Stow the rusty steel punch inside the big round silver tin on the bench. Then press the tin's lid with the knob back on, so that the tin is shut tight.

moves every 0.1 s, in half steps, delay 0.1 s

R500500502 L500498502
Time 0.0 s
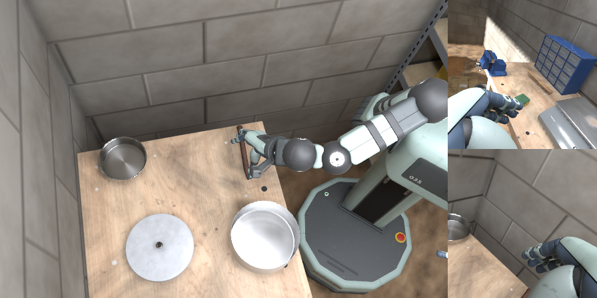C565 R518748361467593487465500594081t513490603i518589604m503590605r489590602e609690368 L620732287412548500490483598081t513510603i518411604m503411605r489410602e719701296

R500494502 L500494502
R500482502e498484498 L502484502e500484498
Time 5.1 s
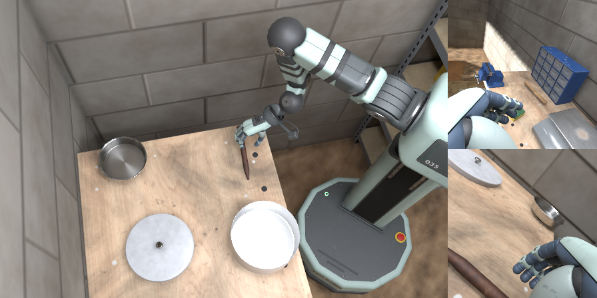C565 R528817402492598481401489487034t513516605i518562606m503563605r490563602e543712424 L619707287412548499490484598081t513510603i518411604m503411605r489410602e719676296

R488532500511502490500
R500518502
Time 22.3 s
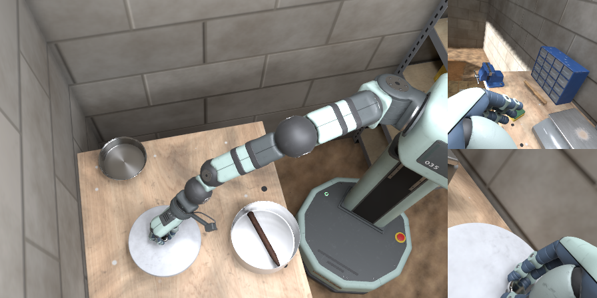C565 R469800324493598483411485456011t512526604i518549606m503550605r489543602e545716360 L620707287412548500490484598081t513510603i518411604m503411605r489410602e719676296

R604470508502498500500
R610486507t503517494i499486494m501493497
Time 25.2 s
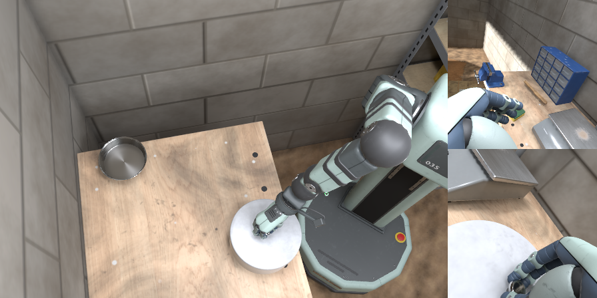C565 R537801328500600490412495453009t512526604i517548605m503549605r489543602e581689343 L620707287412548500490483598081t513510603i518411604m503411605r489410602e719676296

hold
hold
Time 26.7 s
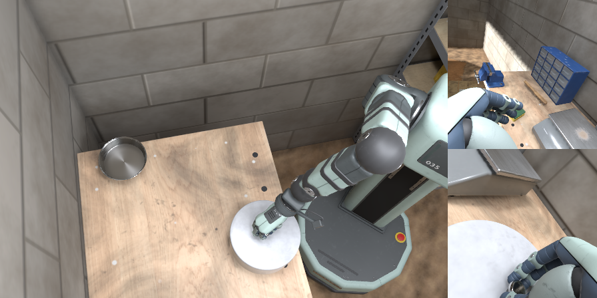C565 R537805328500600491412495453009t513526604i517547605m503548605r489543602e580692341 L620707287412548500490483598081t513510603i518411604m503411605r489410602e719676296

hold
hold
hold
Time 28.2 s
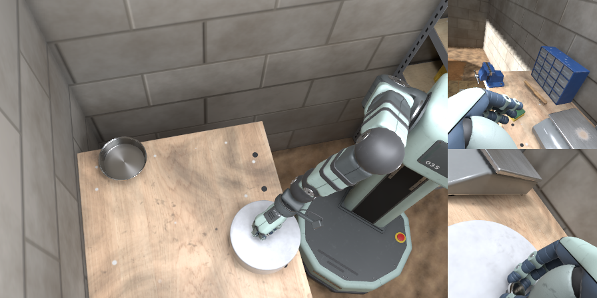C565 R537805328500600491412495454012t513524604i517548605m503549605r489543602e580693341 L620708287412548500490483598081t513510603i518411604m503411605r489410602e719676296

Rt500499500i500501500m500501500
R500500502t500497500i500504500m500504500r500504500
R500498502t500493500i500510500m500509500r500508500
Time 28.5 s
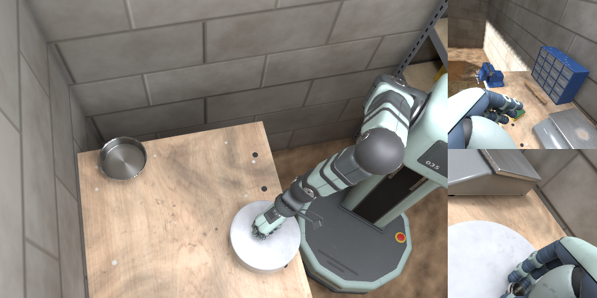C565 R537805328500600491412495453013t512523604i517549605m503550605r489544602e580693340 L620707287412548500490483598081t513510603i518411604m503411605r489410602e719676296

Rt500489500i500512500m500511500r500514500
Rt500489500i500511500m500510500r500516500
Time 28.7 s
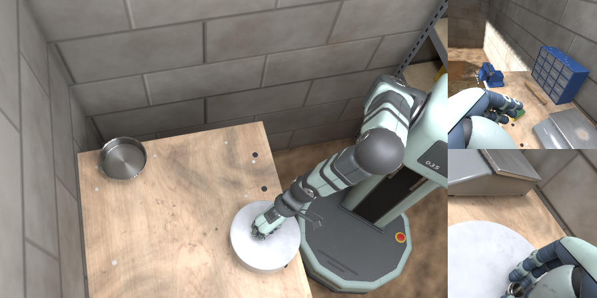C565 R537805328500600491412495453019t512521604i517552605m503553605r489547602e580693341 L620708287412548500490483598081t513510603i518411604m503411605r489410602e719676296

Rt500494500m501506500r500512500
Rt500497500r500507500
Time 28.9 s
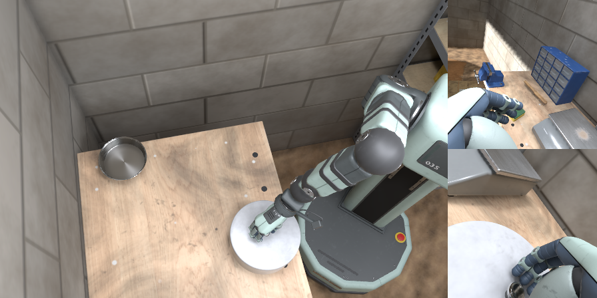C565 R537805328499600491412495453033t512514604i517560605m503561605r489557602e580693341 L620708287412548500490483598081t513510603i518411604m503411605r489410602e719676296

R502494502t501500500
R502472502t500502500
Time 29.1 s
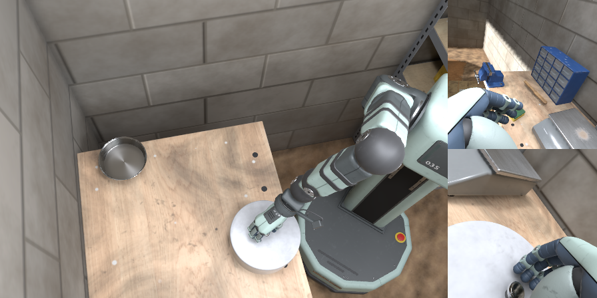C565 R537805328499600491412495453039t512512604i517563605m503563605r489563602e580693341 L620707287412548500490483598081t513510603i518411604m503411605r489410602e719676296

R502444502498500502500t500503500
R503416504493500511500t500503500
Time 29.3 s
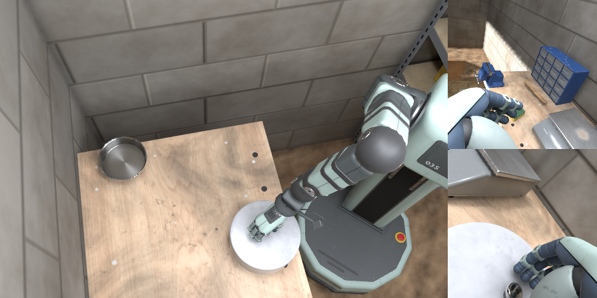C565 R537803328500600491412495453039t513512604i517563605m504563605r489564602e581690342 L620708287412548500490483598081t513510603i518411604m503411605r489410602e719676296

R503400506488500518500
R503406504485500522500e544444545
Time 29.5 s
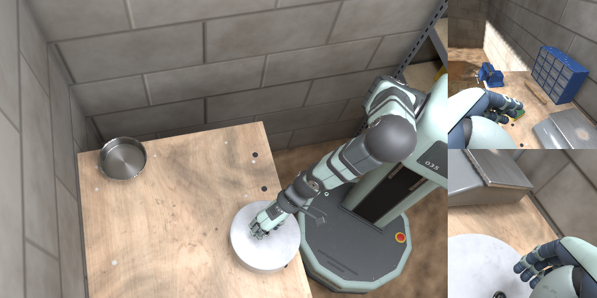C565 R537794328496599489412491454037t513514604i517563605m504563605r489564602e585684345 L619708287412548500490483598081t513510603i518411604m503411605r489410602e719676296

R503426504487500520500e532458540
R502460502491500511500e517478522
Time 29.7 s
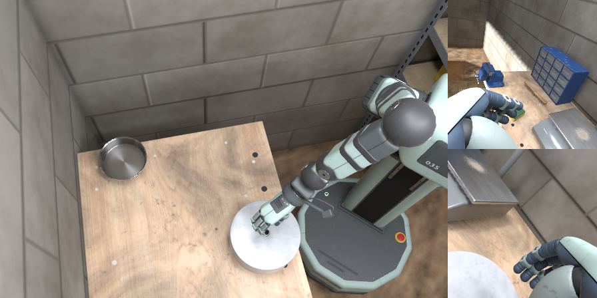C565 R537784328488598483413482454036t513515604i517563605m504563605r489564602e591677350 L620707287412548500490483598081t513510603i518411604m503411605r489410602e719676296

R500486500e507494505
hold
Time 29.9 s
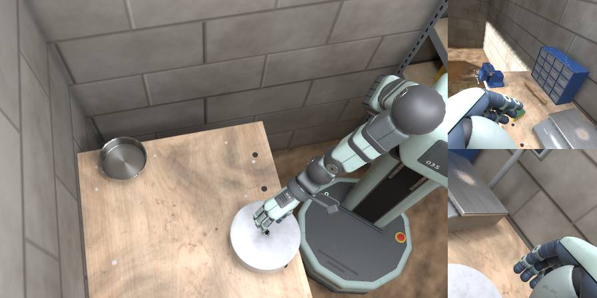C565 R537779328483596480414476455036t513515604i517563605m504563605r489564602e593675353 L620707287412548500490483598081t513510603i518411604m503411605r489410602e719676296

hold
hold
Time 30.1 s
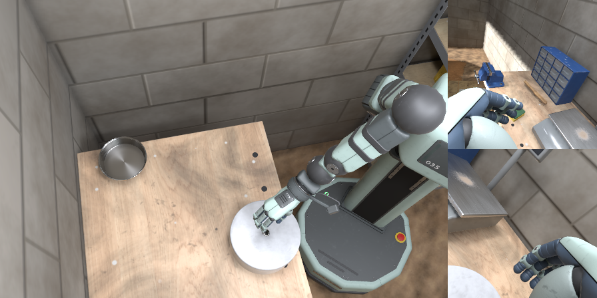C565 R537779328483596479414476455036t513515604i517563605m504563605r489564602e593675353 L620707287412548500490483598081t513510603i518411604m503411605r489410602e719676296

hold
hold
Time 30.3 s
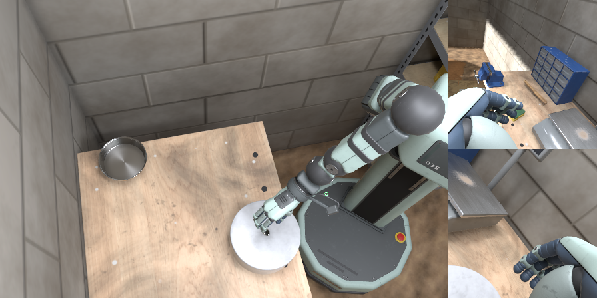C565 R537779328484596480414476455036t513515604i517563605m504563605r489564602e593675353 L620708287412548500490483598081t513510603i518411604m503411605r489410602e719676296

hold
R501500504
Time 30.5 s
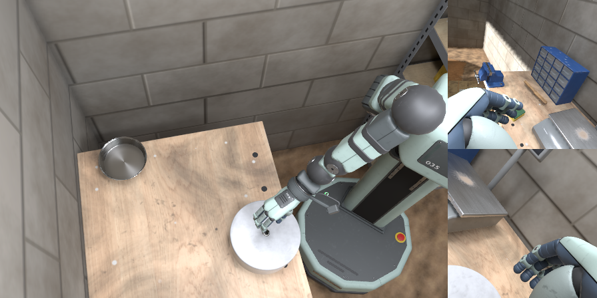C565 R537779328483596480414476455036t513515604i517563605m504563605r489564602e593675353 L620707287412548500490483598081t513510603i518411604m503411605r489410602e719676296

hold
hold
